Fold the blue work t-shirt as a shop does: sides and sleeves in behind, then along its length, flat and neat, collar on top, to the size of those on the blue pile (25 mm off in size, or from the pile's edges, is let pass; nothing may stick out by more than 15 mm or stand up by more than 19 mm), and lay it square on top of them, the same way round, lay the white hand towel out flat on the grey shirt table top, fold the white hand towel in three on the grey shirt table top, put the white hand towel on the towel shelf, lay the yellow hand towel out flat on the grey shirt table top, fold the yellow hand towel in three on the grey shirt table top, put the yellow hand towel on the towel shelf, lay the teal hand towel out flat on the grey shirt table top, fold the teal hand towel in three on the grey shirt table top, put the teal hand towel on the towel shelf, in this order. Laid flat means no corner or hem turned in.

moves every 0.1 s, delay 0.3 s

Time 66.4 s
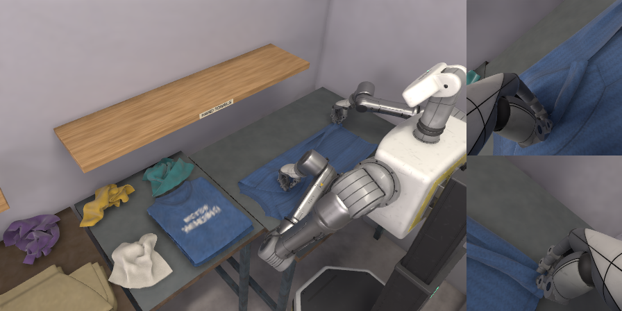C543 R636780616507599491438511578000t519552630i525565635m506562634r489559631e722726551 L562778506506600492562491422000t519447630i518434636m506440634r489443631e538764419

R502497496t502524486 Lt502476486
R503496494t502524486 Lt502476486
R505495491t502524486 Lt502476486
R507495490t502524486 Lt502476486
R507496490t502524486 Lt502476486
R506498491t502524486 Lt502476486
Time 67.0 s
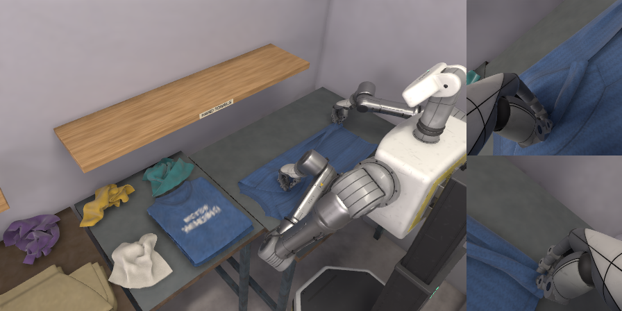C543 R637779615507599491438511578000t519552630i525565635m506562634r489559631e724725550 L562778506506600492562491422000t519447630i518434636m506440634r489443631e538764419

R506500490t502524486 Lt502476486
R507501490t502524486 Lt502476486
R507503490t502524486 Lt502476486
R506503492t502524486 Lt502476486
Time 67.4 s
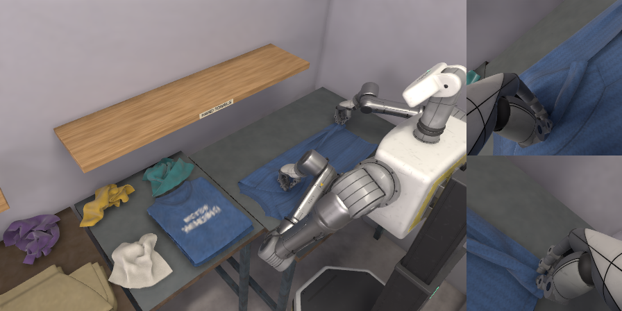C543 R639778611507599491438511578000t519552630i525565635m506562634r489559631e728725548 L562778506506600492562491422000t519447630i518434636m506440634r489443631e538764419

R503503495t502524486 Lt502476486
R502501497t502524486 Lt502476486
Rt502524486 Lt502476486
R500499499t502524486 Lt502476486
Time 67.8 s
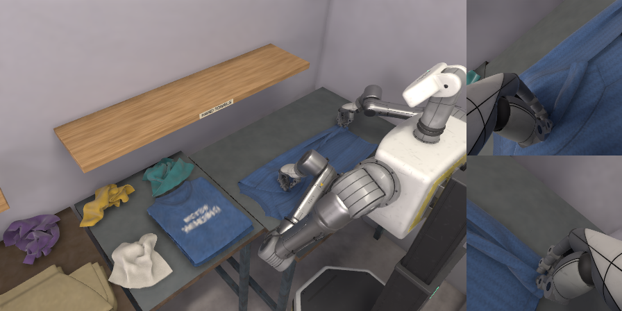C543 R642779608507599491438511578000t519552630i525565635m506562634r489559631e730725545 L562778506506600492562491422000t519447630i518434636m506440634r489443631e538764419

Rt502524486e500498502 Lt502476486
Rt502524486 Lt502476486
R500498499t502524486 Lt502476486
Rt502524486 Lt502476486
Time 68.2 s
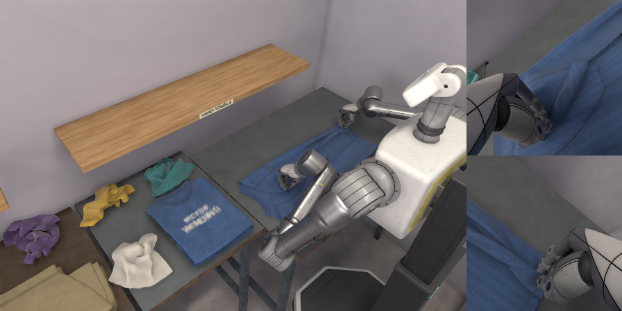C543 R642780607507599491438511578000t519552630i525565635m506562634r489559631e730724545 L562778506506600492562491422000t519447630i518434636m506440634r489443631e538764419

Rt502524486 Lt502476486
Rt502524486 Lt502476486
Rt502524486 Lt502476486
R500498499t502524486 L500498499t502476486
R499497500501500501500t502524486 L499496501501500501500t502476486
R499495501t502524486 L497492504502500501500t502476486
R498493503t502524486 L494489507502500502500t502476486
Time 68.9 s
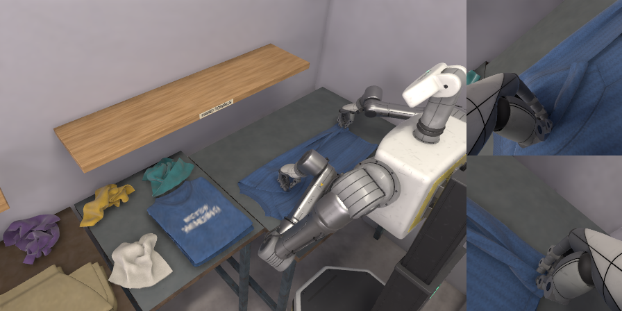C543 R642780608507599491438511578000t519552630i525565635m506562634r489559631e731724546 L562778506506600492562491422000t519447630i518434636m506440634r489443631e538764419

R496489505t502524486 L490483510503500502500t502476486
R495487507501500500500t502524486 L487479512504500503500t502476486
R493487508501500501500t502524486 L486477514505500503500t502476486
R492488508501500501500t502524486 L486478517505500504500t502476486
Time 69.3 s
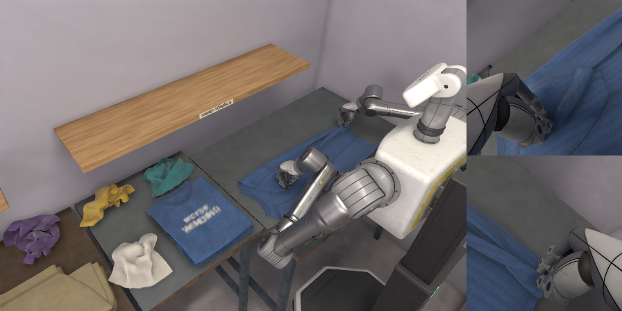C543 R641777609506599492438510578000t519552630i525565635m506562634r489559631e730723547 L559774509503600495562494422000t519447630i518434636m506440634r489443631e537763422

R492489508501500501500t502524486 L485480518504500504500t502476486
R491490508502500501500t502524486 L484481519504500504500t502476486e488488516
R491492508t502524486 L484482519505500504500t502476486e487487514
R491493507502500501500t502524486 L484484519505500503500t502476486
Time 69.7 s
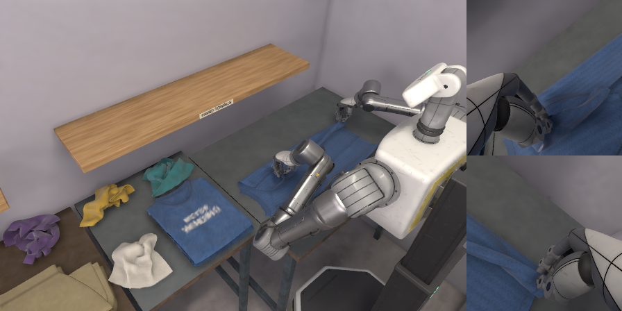C543 R638773613505600493438508578000t519552630i525565635m506562634r489559631e727722550 L553765517498600501563502422000t519447630i518434636m506440634r489443631e533759428

R491493508502500502500t502524486 L483484519504500503500t502476486
R491493509502500502500t502524486 L482483520504500503500t502476486
R490493511502500502500t502524486 L481484520504500503500t502476486
R490495511502500502500t502524486 L481485520504500503500t502476486
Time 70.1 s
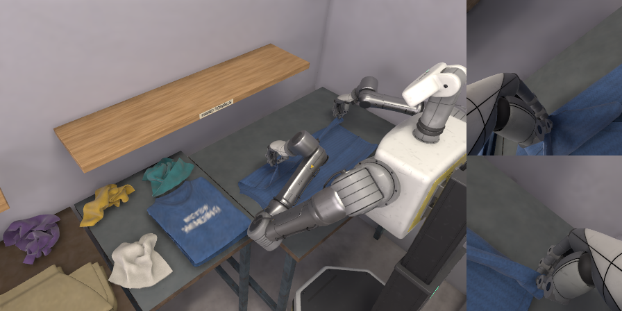C543 R635770617503600495438506578000t519552630i525565635m506562634r489559631e724722552 L546759525494600507562509422000t519447630i518434636m506440634r489443631e529755434

R490496510503500502500t502524486 L482486521504500503500t502476486
R491496510t502524486 L482487521504500503500t502476486e490487511
R491498509503500502500t502524486 L482491521504500503500t502476486e490488509
R491499509504500503500t502524486 L482495521504500503500t502476486
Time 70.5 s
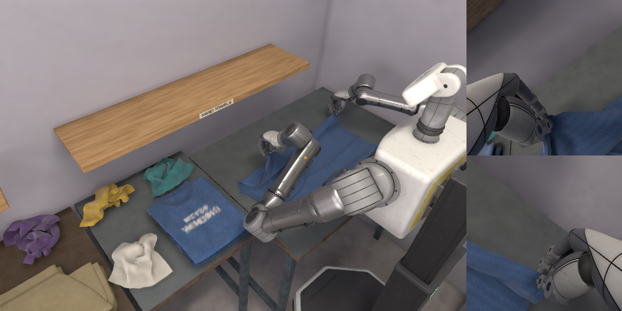C543 R630769622500600498437502578000t519552630i525565635m506562634r489559631e720723554 L538753535490599512562515423000t519447630i518434636m506440634r489443631e526750439

R492501509504500503500t502524486 L482499521504500502500t502476486
R492501509504500503500t502524486 L482501521504500502500t502476486
R493502508503500502500t502524486 L483503518503500502500t502476486
R494501506503500502500t502524486 L487504515503500502500t502476486
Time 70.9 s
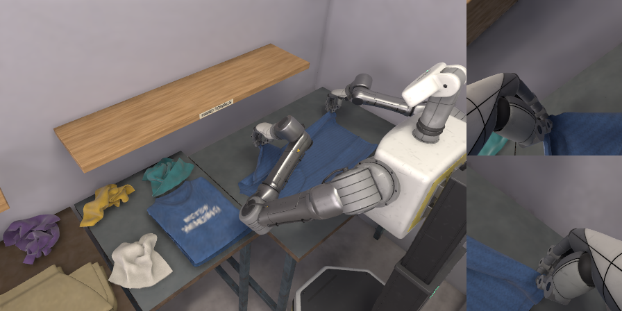C543 R627769627497600502437497578000t519552630i525565635m506562634r489559631e717725555 L531751544486598516561521424000t519447630i518434636m506440634r489443631e523746443

R496500504t502524486 L491504510t502476486
R497500501502500501500t502524487m500492497 L495502505t502476486
R498499500t502524487 Lt502476486
R500498499501500501500t502524486i497478491 L501498497502500501500t502476486
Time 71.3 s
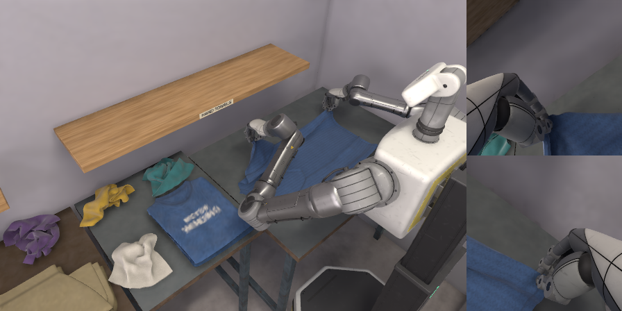C543 R624770630495600505438492578000t519552630i525565635m506562634r489559631e714727555 L525752551484597519561525424000t519447631i518434636m506440634r489443631e522744445

R501496499501500501500t502524486m500491496 L504496494502500502500t502476486
R502496497502500502500t502525486 L507493490503500502500t502476486e498501494
R503496495503500503500t502525486 L509492486504500503500t502476486
R504496494504500503500t502525486r500499500 L512492482504500503500t502476486
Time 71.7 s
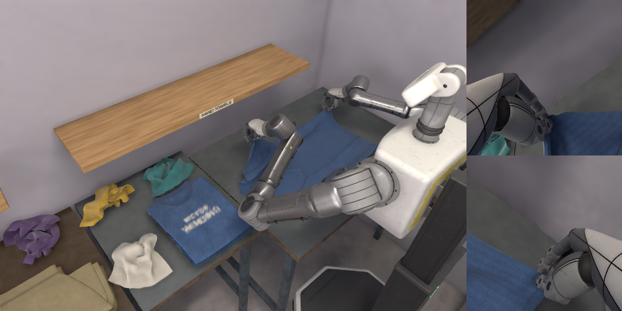C543 R624770630494600507438491578000t519552630i525565635m506561634r489559631e714728554 L525752551483596520560527425000t519447631i518434636m506440634r489443631e522745444

R505496493504500503500t502525486 L515493480505500504500t502476486
R505496493505500504500t502525486i496477491 L517494478505500504500t502476486
R506497493505500504500t502525486 L516497478504500504500t502476486
R506498492505500504500t503525486 L516501478503500503500t502476486e503508487
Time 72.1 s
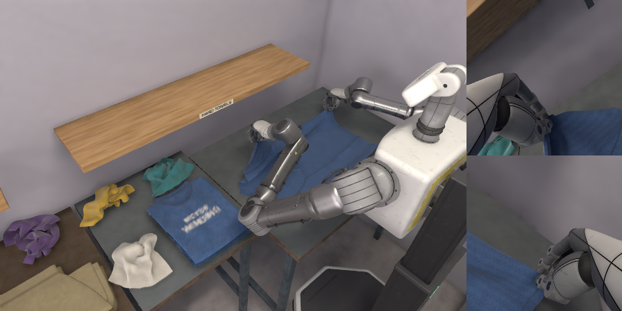C543 R625768629490599512438484577000t519552630i525565636m506561634r489558631e718729551 L530749545478594526559534427000t519447631i518434636m506440634r489443631e522747440

R506499492505500504500t503526486i497477490m500491496 L516504480502500502500t502476486
R505499491505500504500t503526486 L516506480502500502500t502476486
R505500491505500504500t503526486 L516508479502500501500t502476486
R507500491504500504500t503526485i498476490 L517510478502500501500t502476486
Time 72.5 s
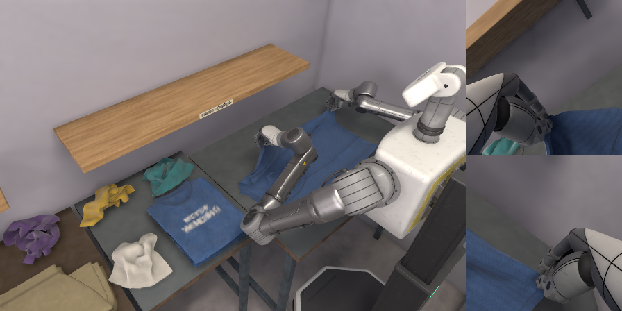C543 R627768627484597519439475576000t519552631i524565636m506561635r489558631e722733546 L536749537474591531557540429000t519447630i518434636m506440634r489443631e524751434

R507501490505500504500t503526485r500499500 L517513479501500501500t502476486
R508502489505500504500t503526485m500490495 L516514480502500502500t502476486e507509482
R508505488505500504500t503526485 L515516480t502476486e505508481
R508505488505500504500t503526485 L514518480502500501500t502476486
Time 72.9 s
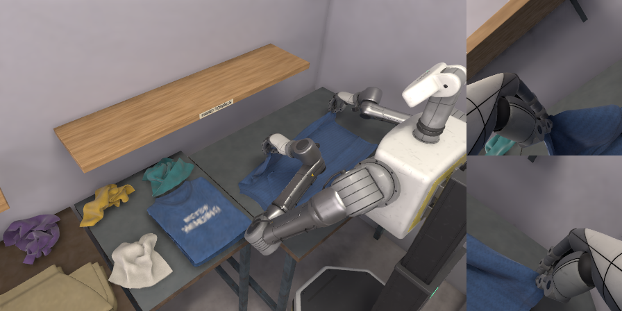C543 R630768624478594525441467573000t519552631i527564636m506561635r489557631e726737539 L543753529472590534556544430000t519447631i518434636m506440634r489443631e528756427

R508507487505500504500t503526485 L513518481501500501500t502476486
R508507487505501504500t503526485 L512517482501500501500t502476486
R508508488504500504500t503526485 L512517483t502476486
R507508489504500503500t503526485 L512519484501500501500t502476486e506505483
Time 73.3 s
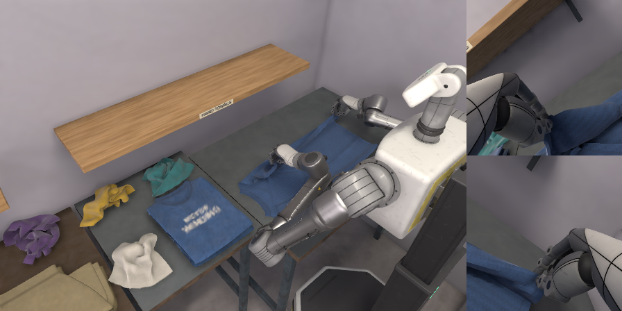C543 R633770619473591532443458571000t519552631i528563636m506561635r489557631e729743530 L549760521470589536555546431000t519447630i518434636m506440634r489443631e531760418

R507509490504500503500t503526485 L512520486t502476486
R506510490504500503500t503526485 L511520486t502476486
R506509492503500502500t503526485 L511519487501500500500t502476486
R506509493503500502500t503526485 L510518487t502476486
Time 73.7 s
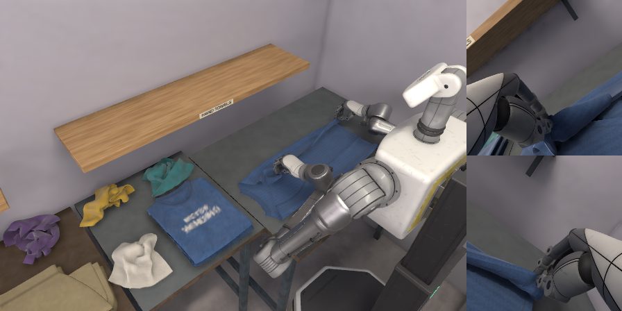C543 R636774615469588537445452569000t519552631i528563636m506561635r489557631e730749520 L554767515469588537555548432000t519447630i518434636m506440634r489443631e535763411

R505509494502500502500t503526485 L508517489t502476486
R503508494502500502500t503526485 L505515491500501501500t502476486e501500491
R501504496t503526485 L504510495t502476486e499499495
R501503497t503526485 L502506497t502476486e500500498
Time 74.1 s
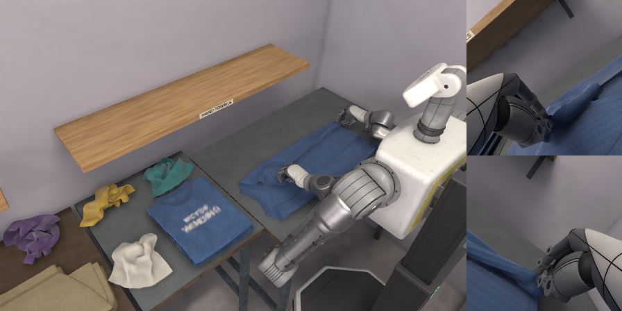C543 R638778613466585540447447566000t519552631i528563636m506561635r489557631e729752513 L558775510469587538555549432000t519447630i518434636m506440634r489443631e538765404

Rt503526485 L501502498t502476486e501500499
Rt503526485 Lt502476486
Rt503526485 L500499499t502476486
Rt503526485 Lt502476486
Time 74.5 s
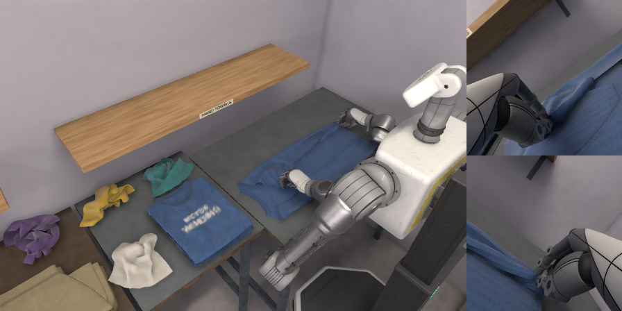C543 R638780612465584541447446566000t519552631i528563636m506561635r489557631e729754511 L559778509468587538554549432000t519447630i518434636m506440634r489443631e538765402

Rt503526485 Lt502476486
Rt503526485 Lt502476486
Rt503526485 Lt502476486
Rt503526485 Lt502476486
Rt503526485 Lt502476486
Rt503526485 Lt502476486
R500499499t503526485 L501499497t502476486
Rt503526485 L503499495500499499500t502476486
R500499500499500499500t503526485 L505500494t502476486
R500499500498500498500t503526485 L506500494499500499500t502476486
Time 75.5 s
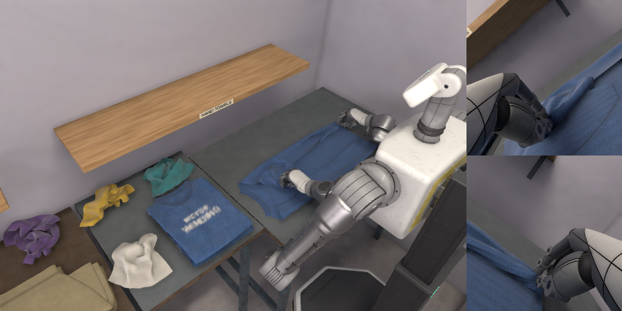C543 R638780612465584541447446566000t519552631i528563636m506561635r489557631e729754511 L559778509469587538554549431000t519447630i518434636m506440634r489443631e538765402

R500498499498500498500t503526485 L506500494t502476486
R500498499498500498500t503526485 L505499493499500499500t502476486
R500498499498500498500t503526485 L504499493499500499500t502476486
R499497500496500497500t502524487i494479491 L503498495498501498500t502477487
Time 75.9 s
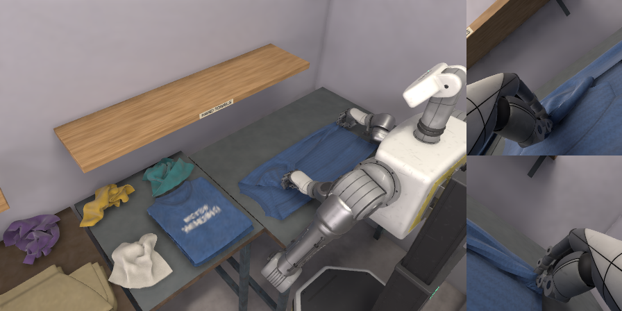C543 R639780612467586539447449567000t519552631i528563636m506561635r489557631e730752513 L561778507470588537555548431000t519447630i518434636m506440634r489443631e540765401

R497497500492500494500t500513494i495485494m500494497r500502500e507480527 L500499498495502496500t500488494i504519493m500504498r500498500e494498505
R495497501489500491500t498495501i497494498m501499500r500505500 L498499500491503493500t498506502i505509498m501498501r500494500
R496498501487500489500t497485503i499500499m501504500r500508500 L498499501489504492500t497516504i504502499m501495502r500492500
R498497500487500488500t497485503i499499499m501502500r500505500 L499499500489504491500t497516504i502502499r500495500
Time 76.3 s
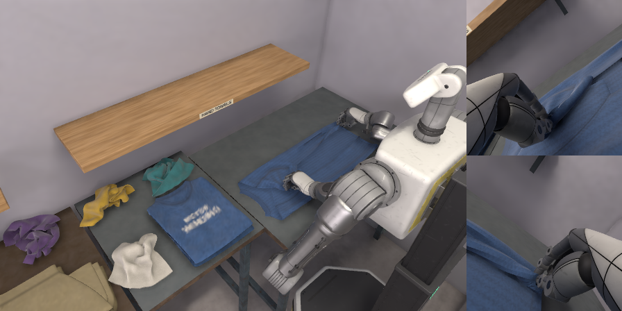C543 R638779612471590534444456570000t519552631i526564636m506561635r489557631e731748518 L563778505473590534555543429000t519448631i520434636m506440634r489442631e540765401

R500497499486500488500t497485502i500504500m500505500r500505500 L499499500489504492500t497516502i502495500m500494501r500495500
R500498499486500489500t499494501i500503501m500502501r500502500 L498499499488504492500t499504500i501498500m500499500r500499500
R499498500487500489500t499496500i500505500m500505500r500505500 L499500499489505492500t500502499i500496500m500497499r500496500e491495513
R499498501487499489500t500500499i500503500m500503500r500503500 L499501499490505493500t500499500m500499500r500498500e490494512
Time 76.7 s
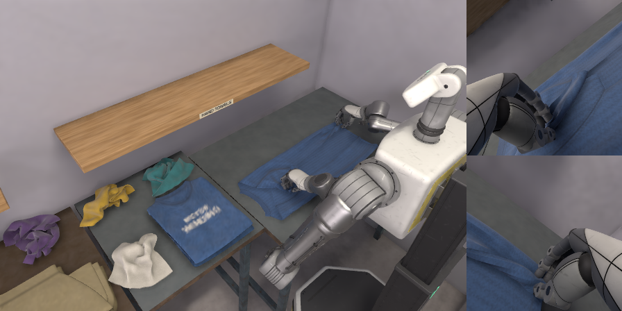C543 R638780612486598516439479577012t516536634i525564635m507564635r489565631e733736533 L563779505486597520555525420014t516465635i525436635m506435636r489434631e538765405

R499498501488499490500t499497500i500505500m500505500r500505500 L499500500490504494500t499503500i500495500m500495500r500495500e492494514
R499497501488500491500t499495500i500506500m500506500r500506500 L498499500489504494500t499506500i500494500m500494500r500494500
R497497502489500491500 L498498501489504494500
R497497502492500493500 L497499500491504494500m500497500
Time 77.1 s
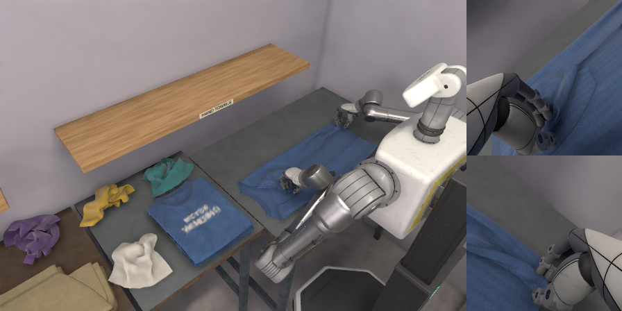C543 R638780612501600498437502578021t516532634i525569635m507569635r489570631e729727545 L563780505496600505551507414020t516467634i525432635m506432635r489431631e534763409

R500499499496500496500 L499499498495504497500
R504499494 L503500494499503499500
R507498491 L507499492
R508499490 L508499492
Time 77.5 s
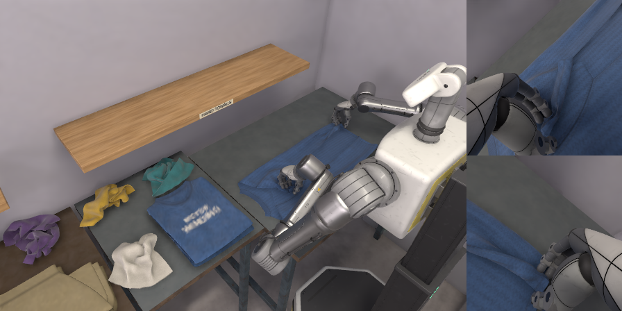C543 R638780612511598486439517577030t515528634i525574635m507574635r489574631e724723552 L562780505504600493546492412030t515472634i525427635m506427635r489426631e532761414

R509500489 L507500492
R508500489 L506500492
R508499489 L506500492
R508499489 L506500491
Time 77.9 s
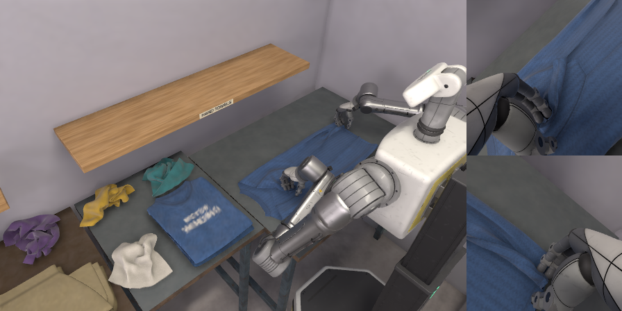C543 R641780608511598486439517577030t515528634i525574635m507574635r489574631e728722549 L565780502503600493545493411030t515472634i525427635m506426635r489426631e533762412

R508499488 L507500491
R507499488 L507500491
R507499489 L507499492
R508498489 L507499492
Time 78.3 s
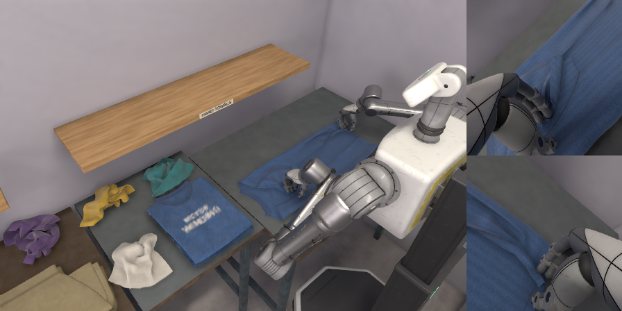C543 R645780604511598486438517577030t515528634i525574635m507574635r489574631e732721547 L568780499503600493545493411030t515472634i525427635m506426635r489426631e535763410

R508498489 L507499492e501501500
R508499489 L508500492
R508499488 L508500492
R508498489 L508500492
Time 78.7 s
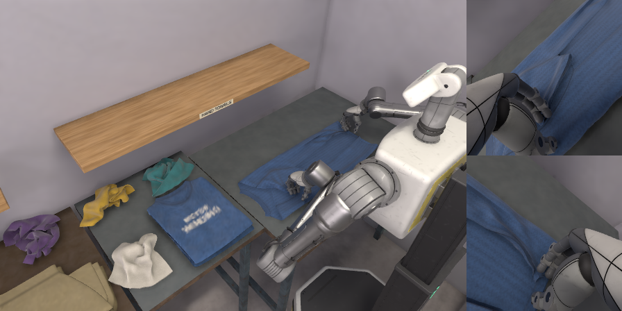C543 R648780600511599486438517577030t515528634i525574635m507574635r489574631e736719544 L571780496503600493545493411030t515472634i525427635m506426635r489426631e536764409

R508498489 L508500491
R508498490 L508498491
R507495491 L507494494
R505491493 L505490498
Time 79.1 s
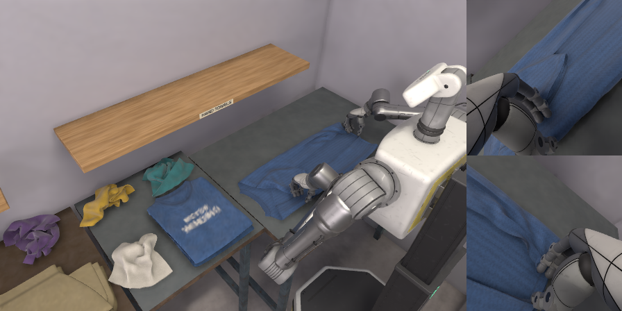C543 R651780596511598486439517577030t515528634i525574635m507574635r489574631e740718541 L574780493503600493545493411030t515472634i525427635m506426635r489426631e538765407

R503486494501500501500 L502487505
R501483496 L501484512
R501481498502500501500 L500483518
R500483500 L500486518
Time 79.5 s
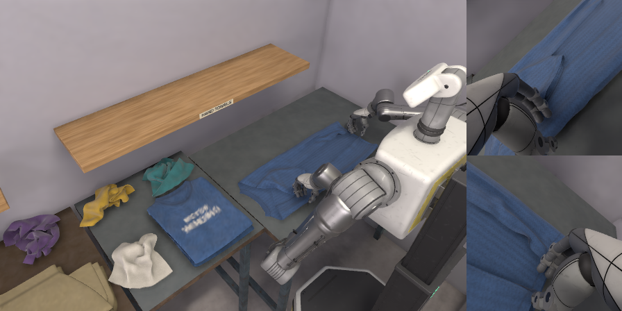C543 R653777593510599487438517577030t515528634i525574635m507574635r489574631e743715539 L576777492503600494545493411030t515472634i525427635m506426635r489426631e540766410

R500489500501500501500 L500492511
L500496503
Le496498503
hold
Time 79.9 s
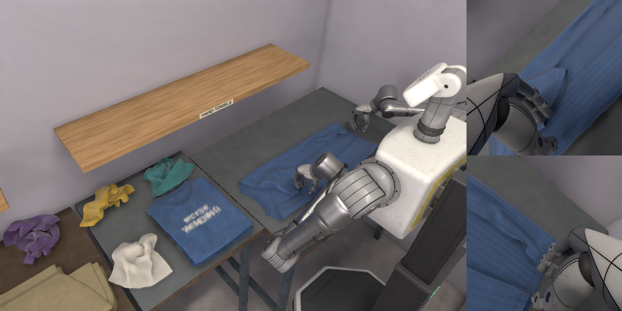C543 R654771594509599489438514577030t515528634i525574635m507574635r489574631e744711540 L576772499503600493545492411030t515472634i525427635m506426635r489426631e541765420

hold
R500498499 L500498499
R500494499e499493501 L500494499e500494500
R500486499e499486501 L500486499e500486500
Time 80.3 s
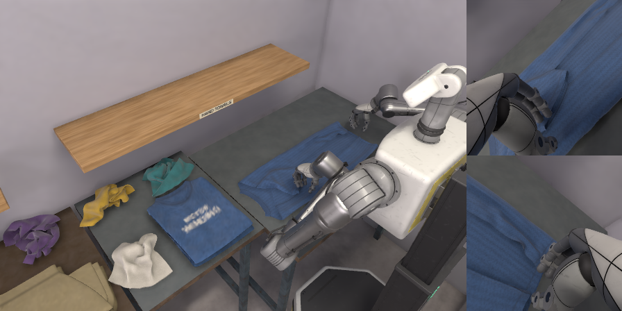C543 R653771593509599489438514577030t515528634i525574635m507574635r489574631e745711539 L576771499503600493545492411030t515472634i525427635m506426635r489426631e540765420

R500478499e499479501 L500479498e500479501
R500472498e500476501 L500473498e501478504
R500472498e500475501 L500473499e501478504
R500475499e500477501 L500475499e500478503
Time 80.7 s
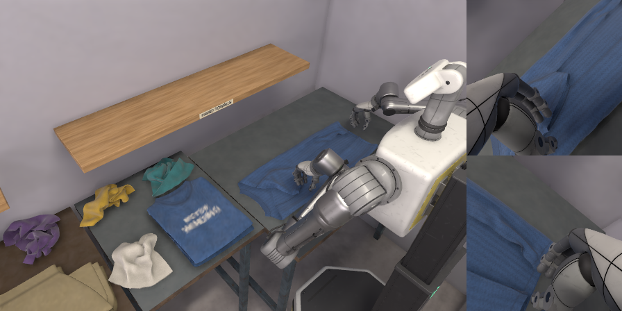C543 R653766594509599489438514577030t515528634i525574635m507574635r489574631e745706540 L576766499503600493545492411030t515472634i525427635m506426635r489426631e540760420

R500477499e499479501 L499478499e500478501
R500478499e499480501 L499479499e500478500
R500478499e499479500 L500479499e500478500
R500478499e499479501 L500478498e500478500
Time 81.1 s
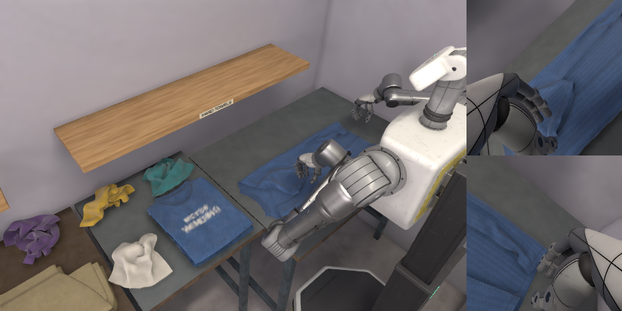C543 R653755593509599489438514577030t515528634i525574635m507574635r489574631e745696540 L576756499503600493545493411030t515472634i525427635m506426635r489426631e540751421

R500477499e499478501 L500478498e500478501
R500479498e499481500 L500480498e499478499
R500486498e498486499 L500487499e499480496
L500494499e500489497
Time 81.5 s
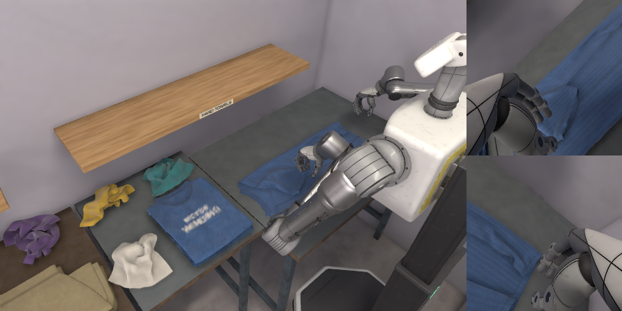C543 R654747594509599489438514577030t515528634i525574635m507574635r489574631e745687540 L576747499503600493545492411030t515472634i525427635m506426635r489426631e540742421

hold
hold
hold
hold
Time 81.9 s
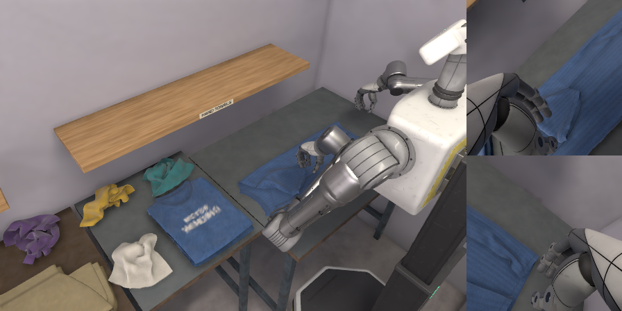C543 R654744593509599489438514577030t515528634i525574635m507574635r489574631e745684539 L576744499503600493545492411030t515472634i525427635m506426635r489426631e540737420

R499498498 L500500501500502500500i500499500
Rt500499500i500501500m500501500r500501500 L500501505500503500500t500501500i500498500m500499500r500499500
R498499498501501501500 L499502512500504500500
R498501498t500498500i500501500m500502500r500501500 L499503518501506500500t500502500m500498500r500498500
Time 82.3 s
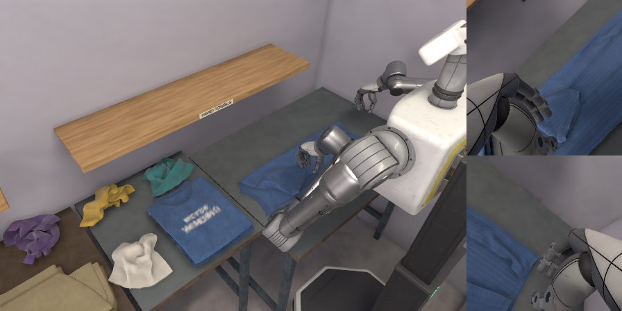C543 R653743593509599489438514577030t515528634i525574635m507574635r489574631e745684539 L577744500503600493544492411030t515473634i525427635m506426635r489426631e540737420

R498502498502501501500t500498500i500502500r500502500 L499505524502508500500i500499500
R498502497502501501500t500498500 L498506527502510500500t500502500i500498500m500498500r500498500
R497501496502501501500t500498500i500502500m500502500r500502500 L498505530502511500500t500502500i500498500m500498500r500498500
R497500497502502501500t500498500 L499505531502511500500
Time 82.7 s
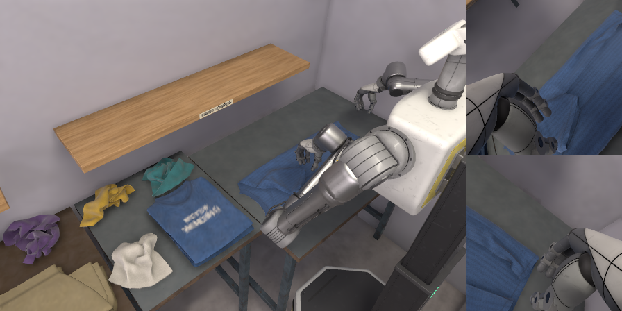C543 R653744593507599490439512578034t515526634i525575635m507576635r488576631e744685539 L576746507502600493537493407033t515474634i525425635m506424635r489424631e538735424

R497501497502502502500t500497500i500502500m500502500r500502500 L501505531502510500500t500502500i500498500m500498500r500498500
R497502497502501502500 L501506531502510500500
R498502497502501501500t500497500i500503500m500503500r500503500 L501505530502510500500t500503500i500497500m500497500r500498500
R498501497502501501500i500502500m500502500r500502500 L500504530502511500500t500502500i500499500m500499500e491488519
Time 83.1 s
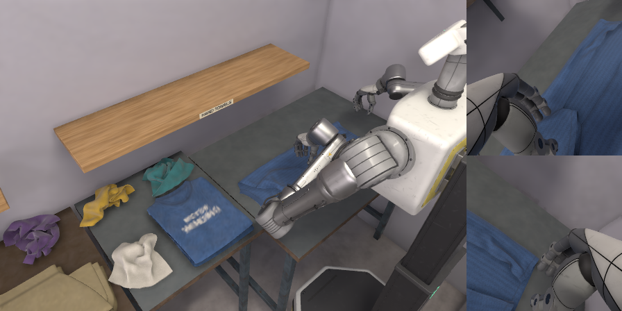C543 R651745593505600492441509580038t514524634i525578635m507578635r488578631e744688537 L576748520501600494522494403038t514476634i525422635m506422635r489422631e535732431

R497500497502502501500t500498500i500502500m500503500r500503500 L500504531502511499500t500503500i500498500m500498500r500497500e491487520
R497500496502502502500r500501500 L499505532502511499500r500498500
R498501496t500497500i500502500m500502500r500502500 L498506531503510500500t500503500i500497500m500497500r500497500
R498502496502501501500t500498500 L498507530503510500500t500501500i500498500m500499500r500499500
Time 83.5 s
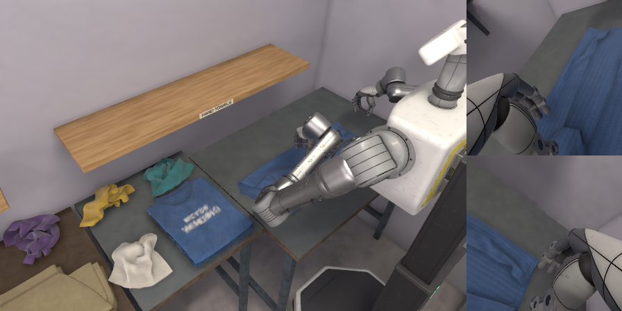C543 R650746592503600495442506581044t514521634i525581635m507581635r488581631e744691535 L577751533500600495507495400043t514479634i525420635m507420635r489419631e532727439

R497502497502501501500t500497500i500503500m500502500r500503500 L499506530502511500500t500503500i500497500m500497500r500498500
R497501497502501501500t500499500i500502500r500502500 L500506531502511500500t500502500i500499500m500499500
R498501497502501501500t500498500i500502500m500502500r500502500 L501505527502509500500t500503500i500498500m500497500r500497500
R498501496502501501500 L501504522502507500500t500501500m500499500r500498500
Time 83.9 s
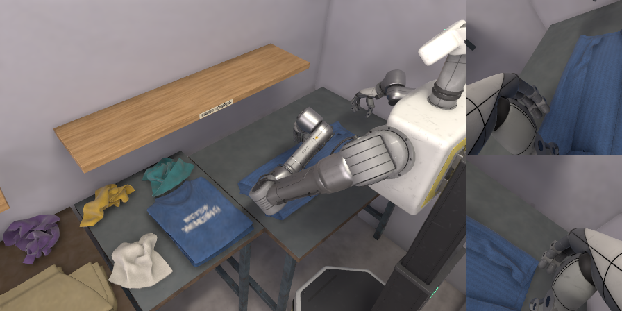C543 R649747591501600497443503582048t513519634i525583635m507583635r488584631e744695533 L576754547500600497492497400048t513481634i525417635m507417635r489417631e531722447

R499501497501501501500t500498500i500501500m500502500r500501500 L501503515502505500500t500501500i500498500m500498500
R499500498i500501500 L500502508501503499500t500501500m500499500
L500500503501502499500
L500499501501501500500
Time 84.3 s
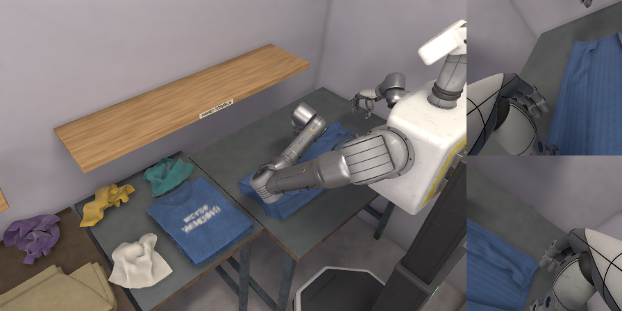C543 R648748591500600500444500583052t513517634i525585635m507585635r488585631e743697532 L577756557499600499481498402052t513483634i525415635m507415635r489414631e531718454

hold
L500499498
hold
R499498499 L499499498
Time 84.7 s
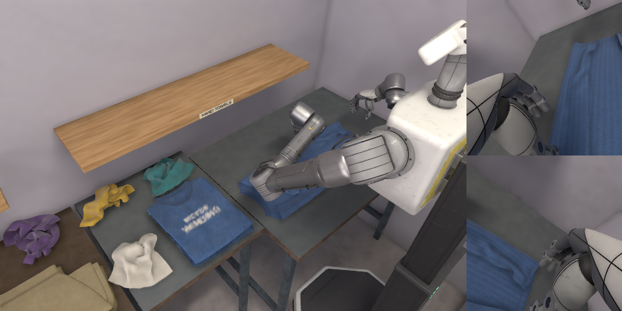C543 R648748591500600499445500583054t513516634i525585635m507586635r488586631e743697531 L577756558500600499480499402054t513484634i525414635m507414635r489414631e531718455

R497498499 L498499498 B500500498
R496499499500499500500 L496499498500499500500 B499500497
R494499499 L495499497 B499500496
R493499499500499500500 L494499496500499500500 B499500495
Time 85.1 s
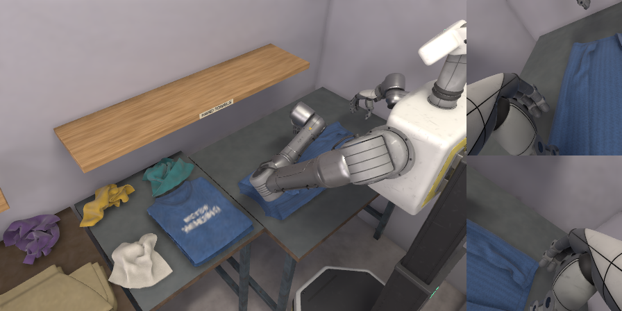C543 R648748591500600499445500583054t513516634i525585635m507586635r488586631e743697532 L577756558500600499480499402054t513484634i525414635m507414635r489414631e531718455

R491499500500498500500 L493499496500498500500 B499501493
R489499501 L491499496 B499501491
R488498501501498500500 L490499496500498500500 B499500490
R487499500501498500500 L489499495500498500500 B498500489
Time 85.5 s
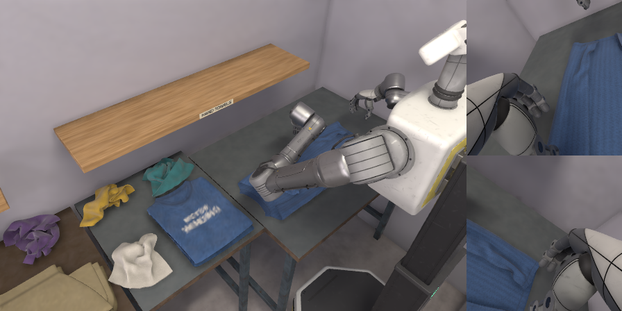C543 R648748591500600499444501583054t513516634i525585635m507586635r488586631e743698532 L576756558500600499480499402054t513484634i525414635m507414635r489414631e531718455

R486499501500497500500 L488499495500497500500 B498500488
R484499501500497501500 L487499494500497500500 B498500487
R481498501500497501500 L485499493500497500500 B498500486
R480498501500497500500 L484499493500497500500 B497501485
